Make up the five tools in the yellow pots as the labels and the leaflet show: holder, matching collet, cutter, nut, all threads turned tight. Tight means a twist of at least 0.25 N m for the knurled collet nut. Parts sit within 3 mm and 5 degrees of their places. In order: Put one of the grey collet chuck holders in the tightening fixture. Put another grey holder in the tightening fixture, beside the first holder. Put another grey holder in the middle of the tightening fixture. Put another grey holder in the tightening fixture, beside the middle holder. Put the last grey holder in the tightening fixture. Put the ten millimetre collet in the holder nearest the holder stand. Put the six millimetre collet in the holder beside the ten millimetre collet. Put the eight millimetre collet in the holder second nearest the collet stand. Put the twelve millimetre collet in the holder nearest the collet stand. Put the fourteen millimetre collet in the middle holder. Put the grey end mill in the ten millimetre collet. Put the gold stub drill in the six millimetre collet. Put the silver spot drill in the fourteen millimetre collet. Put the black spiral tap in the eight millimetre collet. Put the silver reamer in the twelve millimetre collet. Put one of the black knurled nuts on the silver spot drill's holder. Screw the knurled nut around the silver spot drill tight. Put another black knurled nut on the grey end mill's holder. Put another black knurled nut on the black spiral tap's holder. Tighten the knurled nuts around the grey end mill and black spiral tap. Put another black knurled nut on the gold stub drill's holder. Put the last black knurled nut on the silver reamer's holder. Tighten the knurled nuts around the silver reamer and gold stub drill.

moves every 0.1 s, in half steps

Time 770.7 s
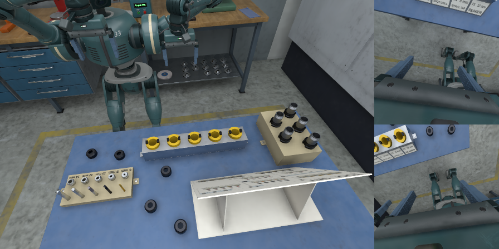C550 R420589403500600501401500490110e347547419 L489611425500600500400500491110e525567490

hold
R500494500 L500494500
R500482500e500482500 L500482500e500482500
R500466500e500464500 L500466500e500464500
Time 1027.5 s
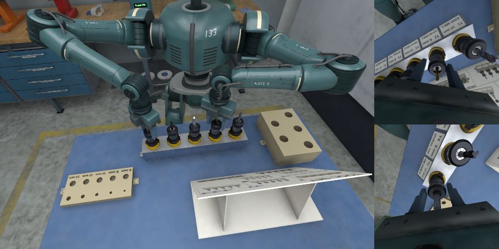C550 R461641357500600500582500443050e398557387 L523641366500600500589500455050e596577355

R500500500500390500500 L500500500499388503500e503498501
R500500500500388500500 L500500500500388500500
R500502500500388500500 L500500500500388500500
R500500500500390500500 L500500500498388501500e500494500
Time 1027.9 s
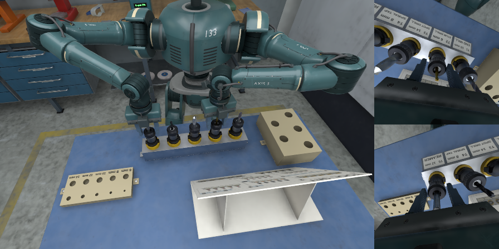C550 R461641357500600500598500521050e396560387 L523641366500600500593500536050e597577355

R500500500501390502500e497508499 L500500500498390501500
R500500500501390502500 L500500500501390502500
R499500498502390499500 L500500500501390502500
R500500500502388499500e496510499 L500500500500388500500e498496501
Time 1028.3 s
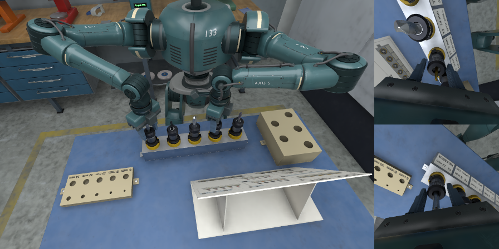C550 R461641357500600500551500586050e395563387 L523641366500600500537500593050e597576355

R500500500500390500500 L500500500498388501500
R500502500500388500500 L500500500498386501500
R500502500500390500500e499510498 L500500500501388502500e499496503
R500500500500390500500 L500500500501390502500
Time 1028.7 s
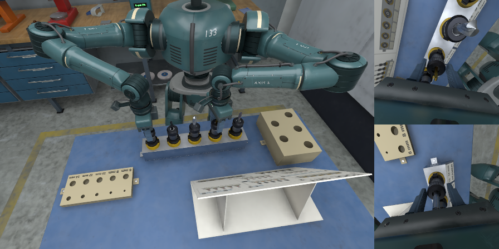C550 R461641357500600500482500598050e395565387 L523641366500600500466500594050e596575355

R500500500501390502500 L500500500498390501500
R500500500501390502500e499506498 L500500500498388501500
R500500500500390500500 L500500500500388500500
R500500500500390500500 L500500500501390502500e501492502
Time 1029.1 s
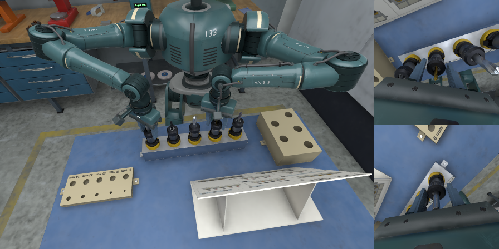C550 R461641357500600500411500546050e394567387 L523641366500600500404500529050e596575355

R500500500503388501500 L500500500499388503500
R500500500503390501500e499504498 L500500500498390501500
R500500500500390500500 L500500500500390500500
R500500500500388500500 L500500500499388503500
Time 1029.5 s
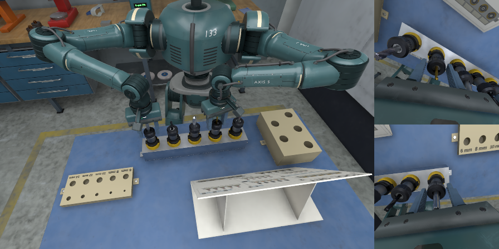C550 R461641357500600500406500465050e394568387 L523641366500600500414500449050e596573355

R500500500500390500500e500506500 L500500500499390503500e501496502
R500500500500418500500 L500500500500416500500
R500500500500464500500 L500500500500462500500
R500500500500492500500
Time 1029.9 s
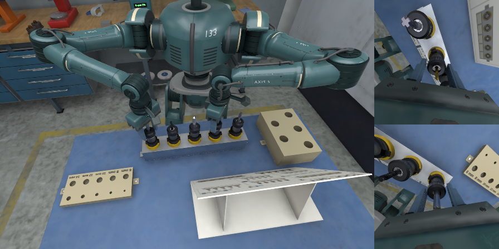C550 R461641357500600500440500420050e393569387 L523641366500600500455500411050e596573355

L500500500500500500500
hold
R500500500501500502480 L500500500500500500480
hold
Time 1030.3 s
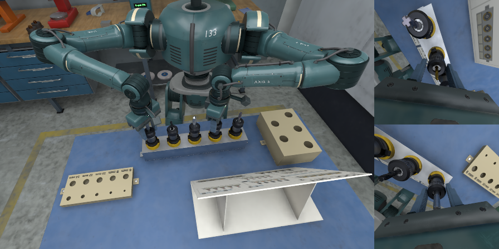C550 R461641357500600500440500420045e394569387 L523641366500600500456500410049e596573355

R500500500500500500500
hold
hold
R500500500500528500500 L500500500500530500500
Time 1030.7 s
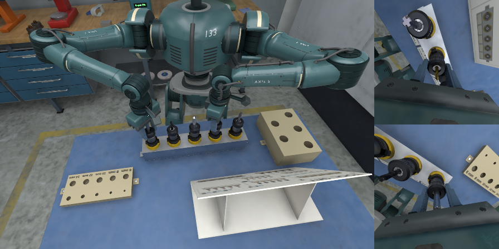C550 R461641357500600500438500421041e394569387 L523641366500600500454500411041e596573355

R500500500500572500500 L500500500500574500500
R500500500499602498500e501492502 L500500500500602500500
R500500500497610499500 L500500500501608497500
R500500500498612501500 L500500500501612497500e497498499
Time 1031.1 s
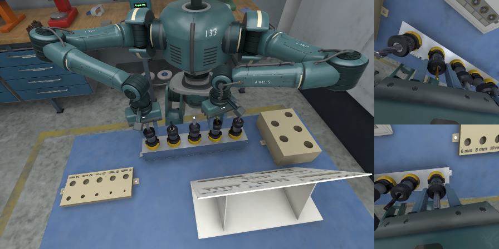C550 R461641357500600500401500483041e394568387 L523641366500600500406500465041e596574355

R500500500499610498500 L500500500501612497500
R500500500497610499500e503492501 L500500500501612497500
R500500500498610501500 L500500500501610497500
R499500498498612501500e504488501 L500500500500612500500
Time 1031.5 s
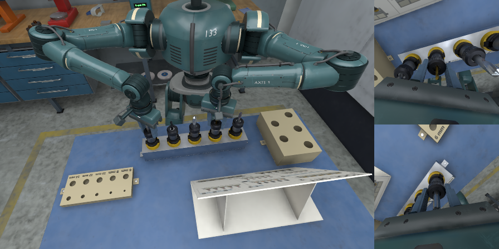C550 R461641357500600500414500551041e394567387 L523641366500600500407500536041e596574355

R497500499498612501500 L500500500500614500500e501498502
R498500501498612501500 L497500499499614498500
R498500501498612501500 L497500499501612497500
R500500500498610501500e503486501 L497500499501610497500
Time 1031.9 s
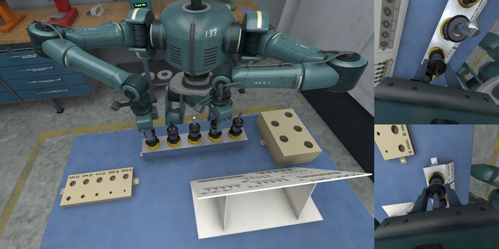C550 R461641357500600500490500600041e395565387 L523641366500600501474499596041e596575355

R500500500498608501500 L498500501500610500500
R498500501498610501500 L498500501500612500500e502502499
R498500501498610501500 L498500501500612500500
R498500501500612500500e506486500 L498500501500612500500
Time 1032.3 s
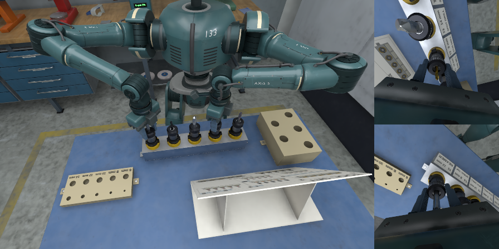C550 R461641357501600500565500576041e395563387 L523641366500600500553500585041e596576355

R498500501500610500500 L498500501500610500500
R498500501499612503500 L498500501500612500500e500498500
R498500501499612503500 L498500501500614500500
R498500501500610500500e509482501 L498500501500614500500
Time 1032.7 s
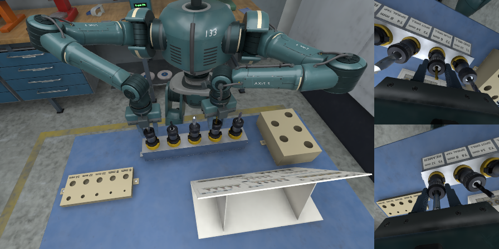C550 R461641357501600500600499503041e396560387 L523641366500600500598500518041e596576355

R498500501500610500500 L498500501500610500500
R500500500501610502500 L498500501500612500500
R500500500501612502500 L498500501500614500500e498498501
R498500501499612503500 L498498501500612500500
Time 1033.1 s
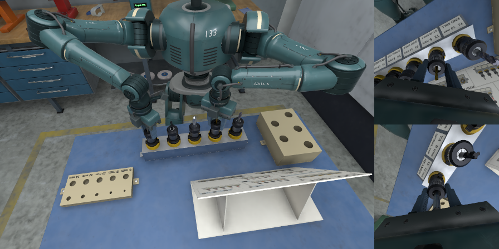C550 R461641357501600500570500429041e398557387 L523641366500600500579500439041e596577354

R498500501498612501500 L500498500502612499500
R500498500500610500500e511480501 L500498500502610499500
R500498500500610500500 L501498502500610500500
R500498500500582500500 L501498502500582500500
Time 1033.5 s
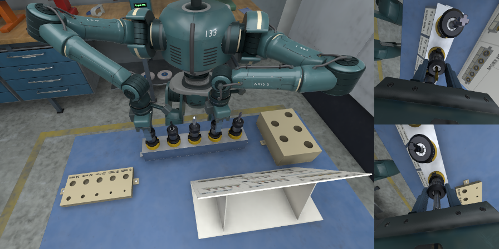C550 R461641357500600500498500400041e400554388 L523642366500600500512500401041e597577355

R500498500500538500500 L500498500500538500500
hold
hold
L500498500500500500500
hold
hold
R500496500
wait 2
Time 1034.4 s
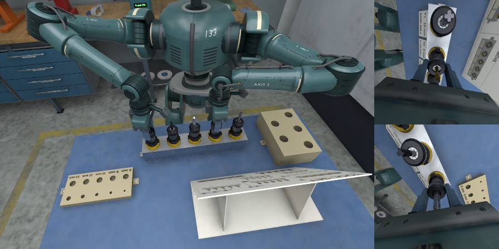C550 R461641357500600500489500401041e400553388 L523642366500600500503500400041e597578355

R500496500500500500510 L500498500500500500510
R500496500500500500509 L500498500500500500509
hold
L501500502
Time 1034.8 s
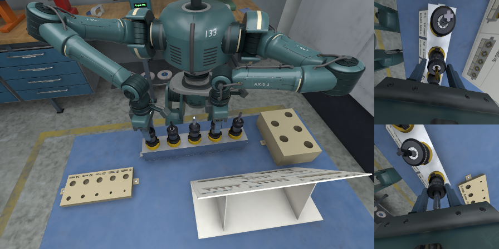C550 R461641357500600500489500401041e400553388 L523641366500600500503500400050e597578355

hold
hold
hold
hold
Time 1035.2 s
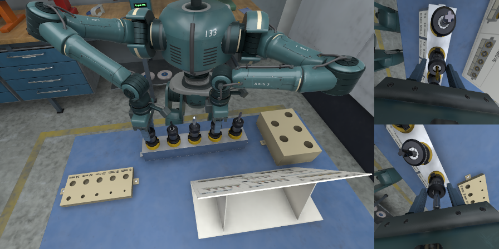C550 R461641357500600500489500401050e400553388 L523641366500600500503500400050e597578355

R500502500500490500500 L500500500500490500500e498490501
R501502502500450500500 L500500500498450501500
R501500502500410500500 L500500500498410501500
R500500500501394502500e493512498 L500500500501392502500
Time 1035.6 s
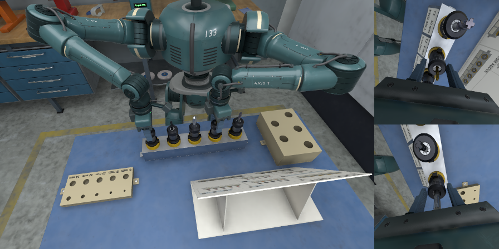C550 R461641357500600500523500403050e399555388 L523641366500600500536500407050e597577355

R497500499501388502500 L500500500501388502500
R500500500500388500500 L500500500498388501500
R500500500500388500500e494512500 L500500500498388501500e497494499
R500500500500388500500 L500500500498388501500
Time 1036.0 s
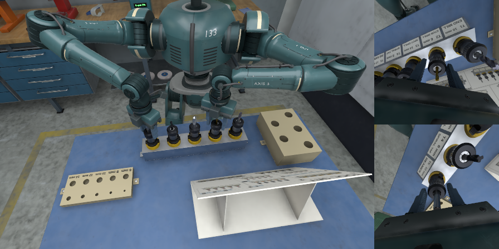C550 R461641357500600500587500451050e398558387 L523641366500600500593500464050e597577355

R500500500501388502500 L500500500500388500500
R500500500501390502500 L500500500501388502500e503496501
R500500500500390500500 L500500500499388503500
R500500500502390499500e496512499 L500500500498388501500
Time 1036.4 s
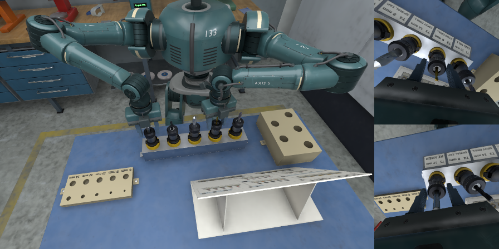C550 R461641357500600500595500531050e396561387 L523641366499600500589501545050e597576355

R500500500500390500500 L500500500500388500500
R500500500500388500500 L500500500500388500500
R500500500501388502500e497508499 L500500500499388503500e501494502
R500500500501390502500 L500500500499390503500
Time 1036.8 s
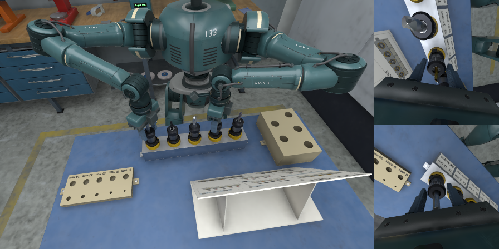C550 R461641357500600500541500591050e395563387 L523641366500600500527500596050e596576355

R500500500500390500500 L500498500500390500500
R500500500502390499500e494506502 L500500500500388500500
R498500501503390501500 L498500501500388500500
R500500500501388502500 L500500500499388503500e501492502
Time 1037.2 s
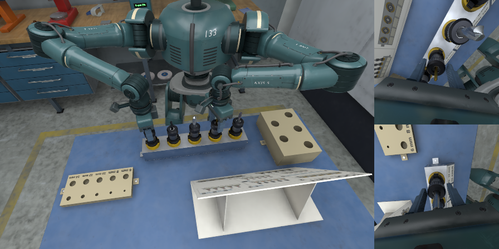C550 R461641357500600500462500593050e395565387 L523641366500600500448500585050e596575355

R500500500500390500500 L500500500499388503500
R500500500500388500500e494506502 L500500500498388501500
R500500500500390500500 L500500500500388500500
R500500500500390500500 L500500500501390502500
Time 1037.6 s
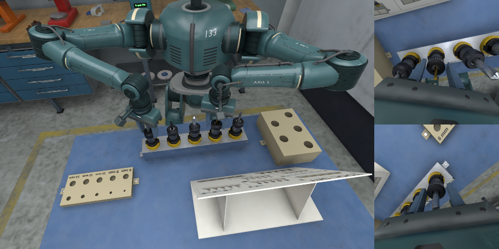C550 R461641357500600500406500535050e394567387 L523641366500600500402500519050e596574355

R500502500503390501500e499506498 L500500500499390503500e503494501
R500502500503388501500 L500500500498388501500
R500500500500390500500 L500500500498388501500
R500500500500390500500 L500500500501388502500
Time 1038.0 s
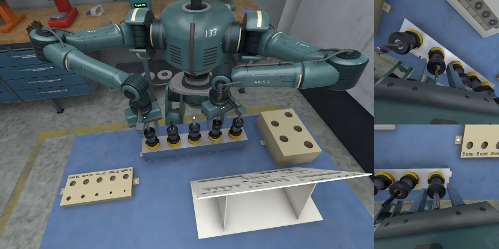C550 R461641357500600500406500465050e393569387 L523641366500600500414500450050e596574355

R500500500500398500500e500502500 L500500500499398503500e501494502
R500500500501438502500 L500500500498438501500
L500500500500480500500
R500500500500498500500
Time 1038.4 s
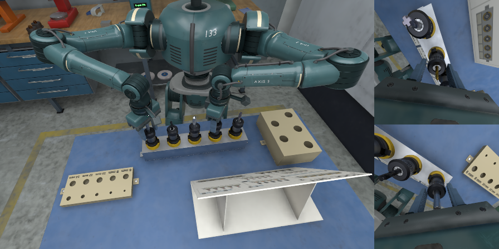C550 R461641357500600500441500419050e394569387 L523641366500600500456500410050e596573355

L500500500500500500500
hold
hold
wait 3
R500502500
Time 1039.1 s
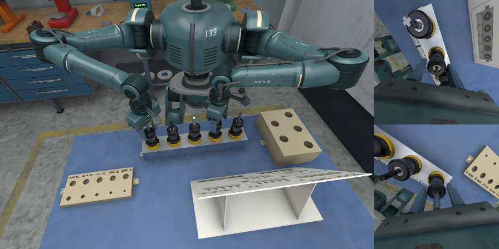C550 R461641357500600500441500419050e394569387 L523641366500600500456500410050e596573355

hold
hold
R500500500500500500480 L500500500500500500480
hold
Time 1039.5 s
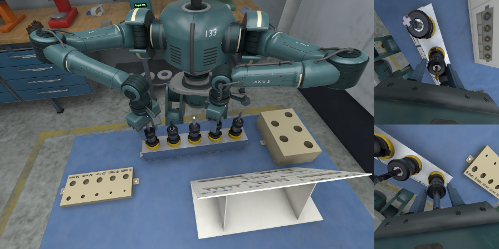C550 R461641357500600500441500419047e394569387 L523641366500600500456500410044e596573355

hold
hold
hold
R500500500500528500500 L500500500500528500500
